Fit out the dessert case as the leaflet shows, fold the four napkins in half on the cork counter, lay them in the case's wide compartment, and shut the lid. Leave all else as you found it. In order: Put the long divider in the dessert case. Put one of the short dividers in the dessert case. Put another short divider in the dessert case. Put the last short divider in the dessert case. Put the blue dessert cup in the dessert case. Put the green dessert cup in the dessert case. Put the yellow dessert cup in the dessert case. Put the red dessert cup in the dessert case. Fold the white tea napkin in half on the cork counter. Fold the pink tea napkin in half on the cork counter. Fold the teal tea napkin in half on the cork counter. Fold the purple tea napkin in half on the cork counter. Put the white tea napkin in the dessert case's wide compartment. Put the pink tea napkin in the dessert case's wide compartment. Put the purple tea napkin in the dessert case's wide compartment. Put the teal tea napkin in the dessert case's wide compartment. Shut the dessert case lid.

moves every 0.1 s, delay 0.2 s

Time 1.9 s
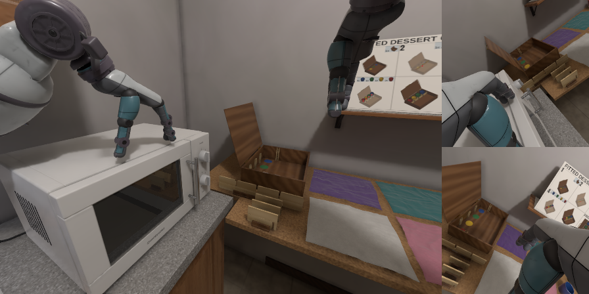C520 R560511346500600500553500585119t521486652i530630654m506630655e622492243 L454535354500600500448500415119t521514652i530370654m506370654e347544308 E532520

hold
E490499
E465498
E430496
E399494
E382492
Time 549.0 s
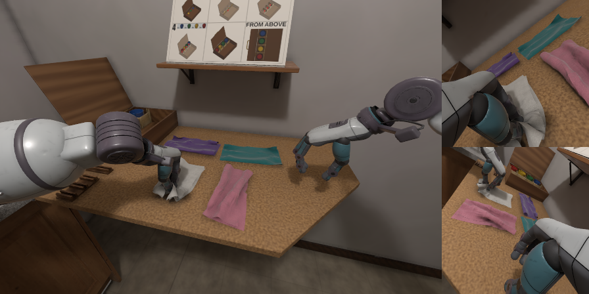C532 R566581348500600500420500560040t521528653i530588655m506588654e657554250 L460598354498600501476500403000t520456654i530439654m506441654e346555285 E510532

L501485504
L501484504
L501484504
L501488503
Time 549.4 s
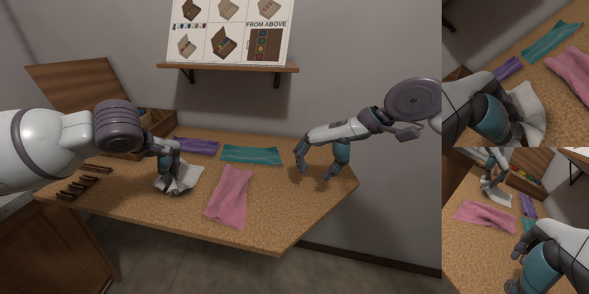C532 R566581348500600500420500560040t521528653i530588655m506588654e657554250 L460593356498600501476501403000t520456654i530439654m506441654e347554287 E510532

L500492503
hold
hold
hold
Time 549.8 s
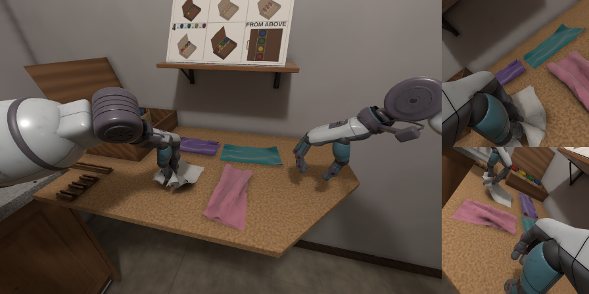C532 R566581348500600500420500560040t521528653i530588655m506588654e657554250 L460588357498600501476501403000t520456654i530439654m506441654e348552288 E510532

hold
L501497501
L501494503500501499500
L502489506
L502485509e504493506
L503481511e505491508
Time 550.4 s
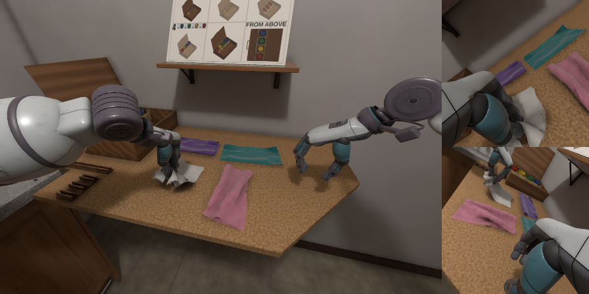C532 R566581348500600500420500560040t521528653i530588655m506588654e657554250 L460587357499600501476501403000t520456654i530439654m506441654e348552289 E510532

L503479512
L503477513
L503477513
L502476514501500500500
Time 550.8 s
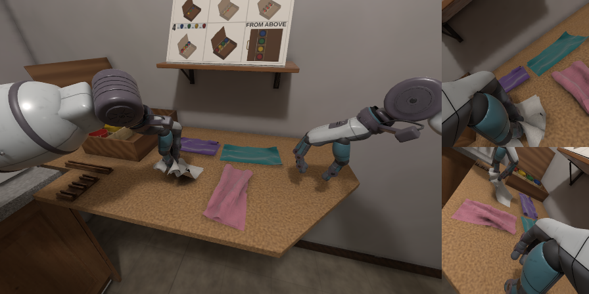C532 R566581348500600500420500560040t521528653i530588655m506588654e657554250 L461580362499600501475501403000t520456654i530439654m506441654e351549292 E510532

L502477513
L501475514501500499500
L500474515502500499500
L499474515502500499500e505490506
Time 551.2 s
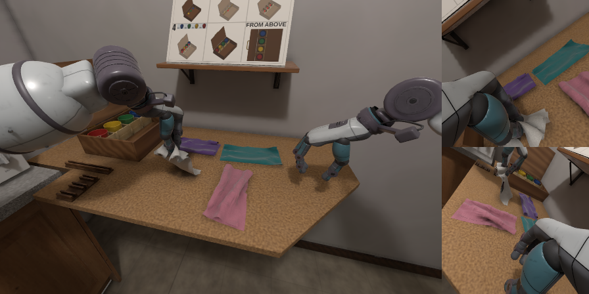C532 R566581348500600500420500560040t521528653i530588655m506588654e657554250 L462570367499600501476501403000t520456654i530439654m506441654e354547296 E510532

L499473514502500499500e505490506
L496473515503500499500e504490504
L492475516503500499500
L485477516503500499500
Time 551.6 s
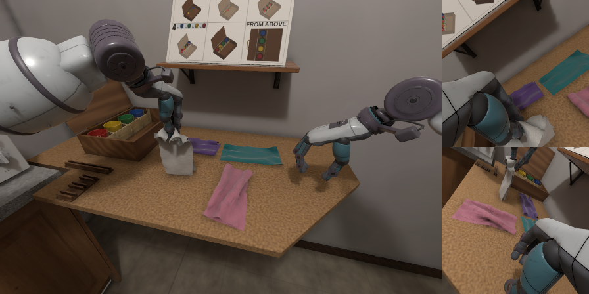C532 R566581348500600500420500560040t521528653i530588655m506588654e657554250 L462559373501600504476504403000t520456654i530439654m506441654e356543299 E510532

L480479516503500499500
L476480516503500499500
L474481517503500499500
L474481517503500499500
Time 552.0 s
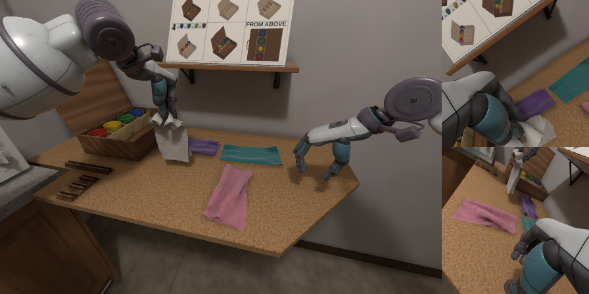C532 R566581348500600500420500560040t521528653i530588655m506588654e657554250 L457550380502600508476508403000t520456654i530439654m506441654e356541298 E510532

L475482517503500499500
L475483517503500499500e493496492
L475485518503500499500e494496493
L474488521503500499500e495498494
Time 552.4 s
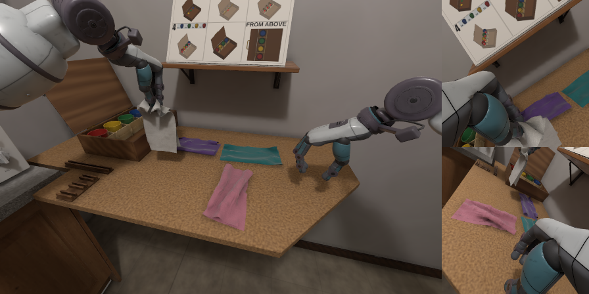C532 R566581348500600500420500560040t521528653i530588655m506588654e657554250 L447542387503599511476512404000t520456654i530439654m506441654e353540295 E510532

L475492523503500499500e496499495
L474496525503499499500
L475498525504499500500
L475498525504499500500
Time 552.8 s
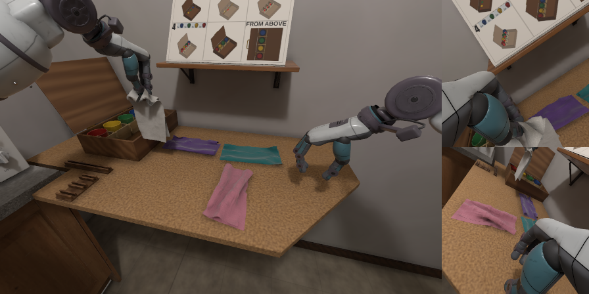C532 R566580348500600500420500560040t521528653i530588655m506588654e657553250 L437536394505599515475515404000t520456654i530439654m506441654e351538293 E510532

L475497525504500499500
L475498526503500499500
L475499526503499499500
L477499526503499500500
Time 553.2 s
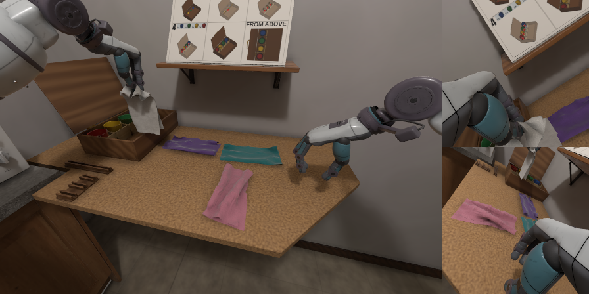C532 R566581348500600500420500560040t521528653i530588655m506588654e657554250 L426535406505598520476520405000t520456654i530439654m506441654e351540292 E510532

L480498526503499500500e504498505
L485498527e507497508
L490499528502500500500e511497513
L495501530
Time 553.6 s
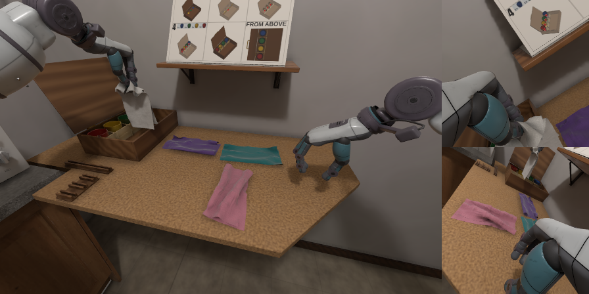C532 R566581348500600500420500560040t521528653i530588655m506588654e658553250 L416535417506597523477524405000t520456654i530439654m506441654e352540294 E510532

L496502530
L497501530
L497500530
L497501529
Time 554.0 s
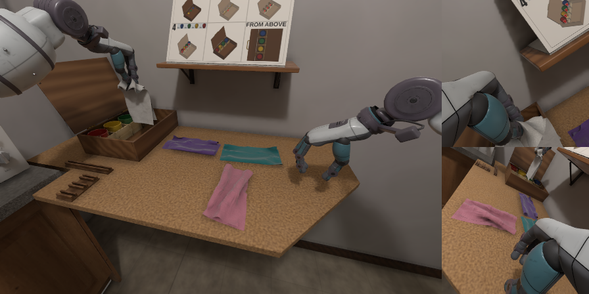C532 R566581348500600500420500560040t521528653i530588655m506588654e657554250 L413535429506597524477525406000t520456654i530439654m506441654e358540300 E510532

L497501529502500500500
L497501530e518494515
L496501530
L497500527501499500500
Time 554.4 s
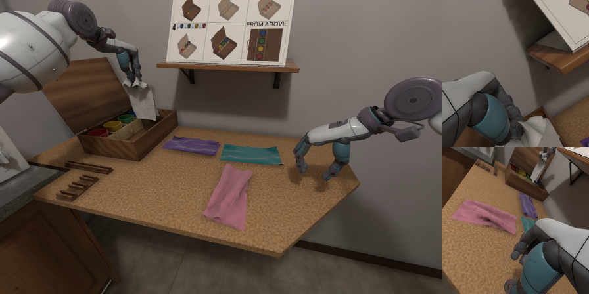C532 R566581348500600500420500560040t521528653i530588655m506588654e657554250 L411535440506597524477525406000t520456654i530439654m506441654e366539308 E510532

L498501523
L498500516
L498499510501500500500
L499499504
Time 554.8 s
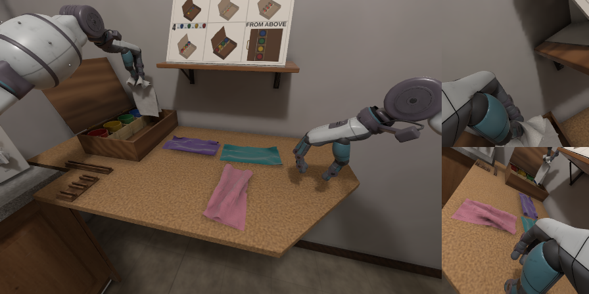C532 R566581348500600500420500560040t521528653i530588655m506588654e657554250 L410536451507597525478526406000t520456654i530439654m506441654e374536314 E510532

hold
hold
hold
hold
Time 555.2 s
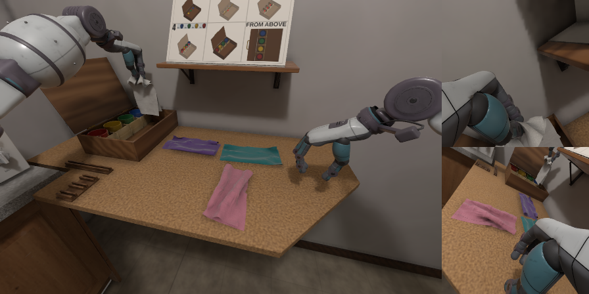C532 R566581348500600500420500560040t521528653i530588655m506588654e657554250 L409536455507596525477526406000t520456654i530439654m506441654e376536316 E510532

hold
L500500500
hold
hold
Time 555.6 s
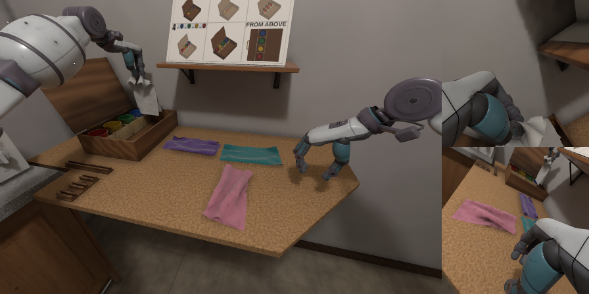C532 R566581348500600500420500560040t521528653i530588655m506588654e657554250 L409536455507596526478526406000t520456654i530439654m506441654e376536316 E510532

hold
hold
hold
hold
hold
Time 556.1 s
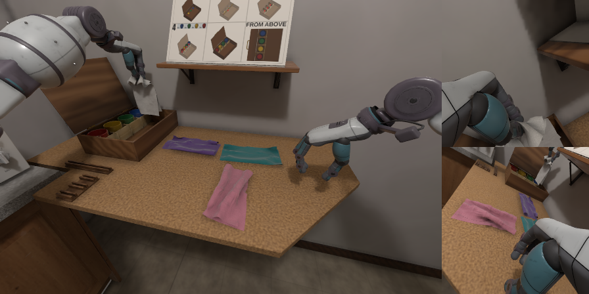C532 R566581348500600500420500560040t521528653i530588655m506588654e657554250 L409536455507596526478526406000t520456654i530439654m506441654e376536316 E510532

hold
L501503503
L501507505
L502513509
L502516511501500500500
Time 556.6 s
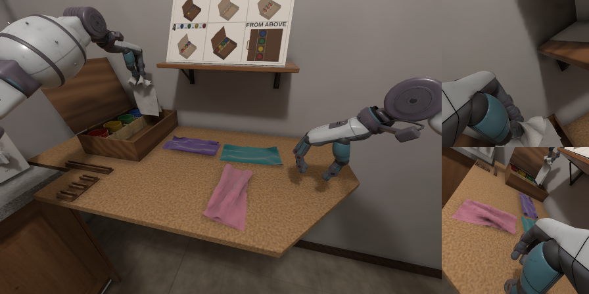C532 R566581348500600500420500560040t521528653i530588655m506588654e657554250 L410537456507596526478526406000t520456654i530439654m506441654e376536316 E510532

L503517513
L502517512501499500500
L503517512
L502518512501500500500
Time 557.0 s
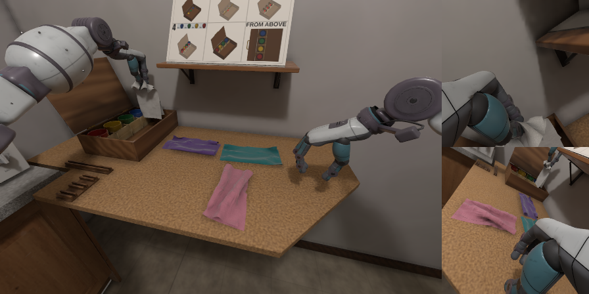C532 R566581348500600500420500560040t521528653i530588655m506588654e657554250 L410542459507596526478527406000t520456654i530439654m506441654e379538318 E510532

L503517513502500500500
L502518512
L502517510
L501516508
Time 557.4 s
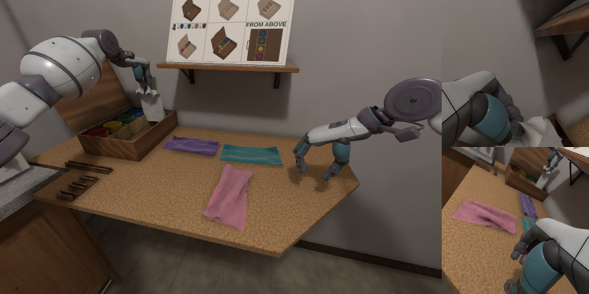C532 R566581348500600500420500560040t521528653i530588655m506588654e657554250 L411550465507596528478529407000t520456654i530439654m506441654e382541320 E510532

L501514503e499503500
L500514498
L498512495
L498513494499500500500
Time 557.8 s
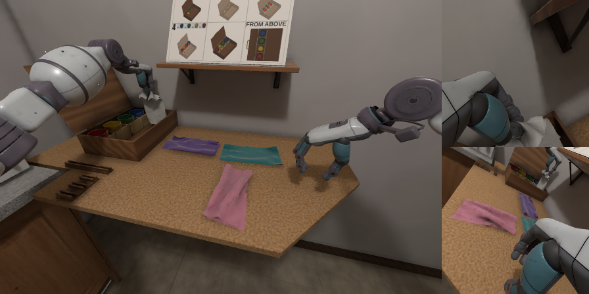C532 R566581348500600500420500560040t521528653i530588655m506588654e657553250 L412556467506596528478529407000t520456654i530439654m506441654e384543321 E510532

L498513493
L498513492498500500500
R500500500 L498512491498500500500
L497513490497500501500
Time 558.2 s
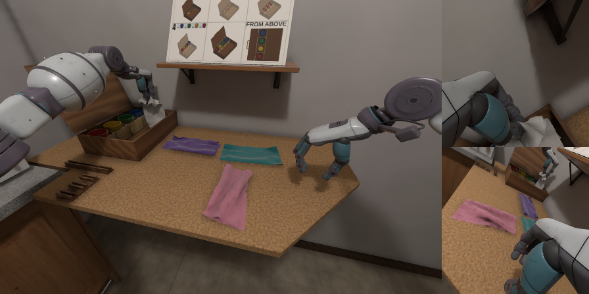C532 R566581348500600500420500560040t521528653i530588655m506588654e657554250 L411561465506596527478528407000t520456654i530439654m506441654e381546319 E510532

L497513489497500501500
L497512488497500501500
L497512488497500500500
L497513488497500500500
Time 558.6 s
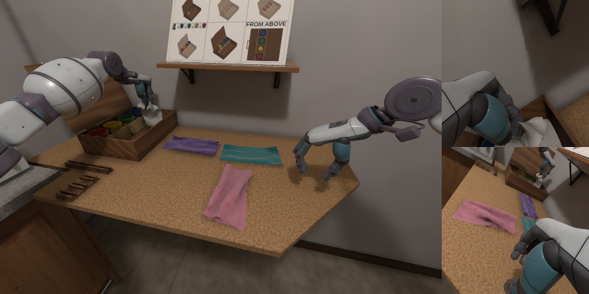C532 R566581348500600500420500560040t521528653i530588655m506588654e657554250 L410567461505597524478524406000t520456654i530439654m506441654e377548316 E510532

L498513489497500500500
L497513489497500501500
L497512488497500501500
L497513488497500501500
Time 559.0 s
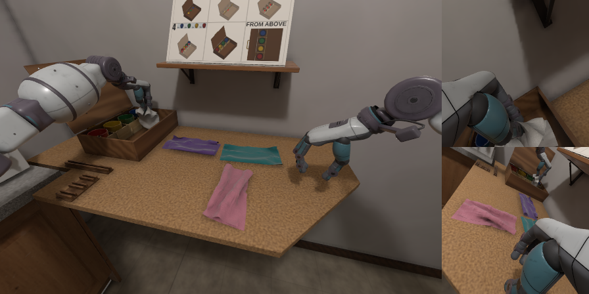C532 R566581348500600500420500560040t521528653i530588655m506588654e657554250 L409572456505598520478521405000t520456654i530439654m506441654e373551313 E510532

L498512489497501500500e492502493
L497513489497500500500e491501492
L497512488497500501500
L497513488497500501500
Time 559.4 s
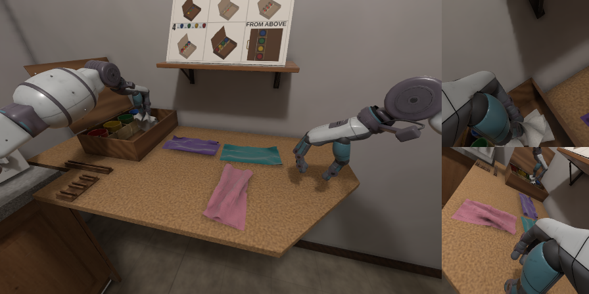C532 R566581348500600500420500560040t521528653i530588655m506588654e657554250 L408577451504599516477517404000t520456654i530439654m506441654e370553311 E510532

L497512488497500501500
L497513489497500501500
L498512489497500501500
L497512489497500501500
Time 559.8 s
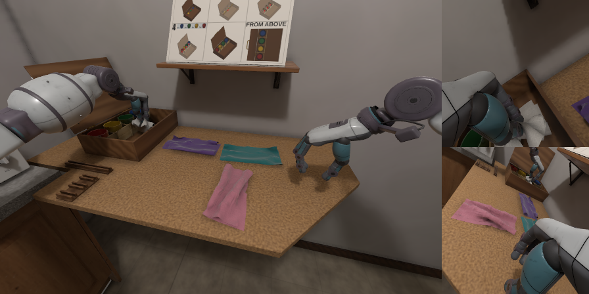C532 R566581348500600500420500560040t521528653i530588655m506588654e657554250 L407582446502599513478513403000t520456654i530439654m506441654e366554308 E510532

L497512488496500501500
L497513488496500501500
L497513488497500501500
L497512488497500501500
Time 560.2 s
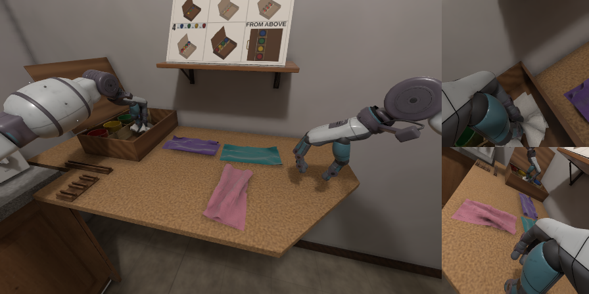C532 R566581348500600500420500560040t521528653i530588655m506588654e657554250 L406587441501600509478509403000t520456654i530439654m506441654e363555305 E510532

L498512488497500501500
L497512489497500501500
L498510491
L498507494498500500500
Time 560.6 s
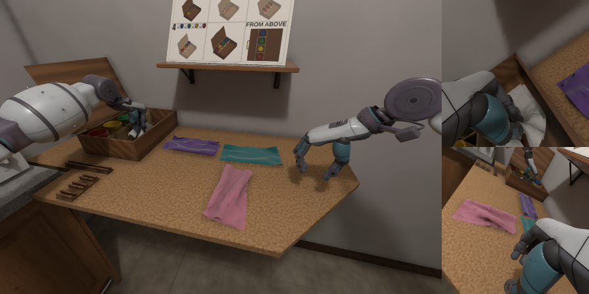C532 R566581348500600500420500560040t521528653i530588655m506588654e657554250 L404593435499600504478504403000t520456654i530439654m506441654e361556302 E510532

L499503497
L500501499
hold
hold
